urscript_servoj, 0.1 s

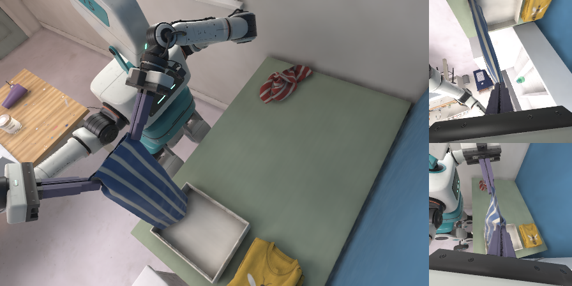R joints 171 79 -115 84 -40 113 -40, 314 -377 488, 30 63 -72, 94 -32 12, 3. L joints 112 6 -59 100 93 -60 15, 312 -223 493, 16 -87 -47, 98 6 21, 3. Torso joints 302. Base. Camera 770 -321 1004, -43 30 -85, 80 57 -20
servoj([2.9812, 1.3718, -1.9992, 1.4655, -0.6983, 1.9642, -0.6955]) # right
rq_move(250) # right
servoj([1.9554, 0.1105, -1.0244, 1.7455, 1.6171, -1.0554, 0.2570]) # left
rq_move(250) # left
set_torso([0.302])
set_base([0.000, 0.000, 0.0000])

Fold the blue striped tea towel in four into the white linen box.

servoj([2.9792, 1.4218, -1.9474, 1.5202, -0.7287, 1.9411, -0.6389]) # right
rq_move(255) # right
servoj([1.9544, 0.1098, -1.0223, 1.7435, 1.6258, -1.0610, 0.2602]) # left
rq_move(244) # left
set_base([0.000, 0.000, 0.0002])
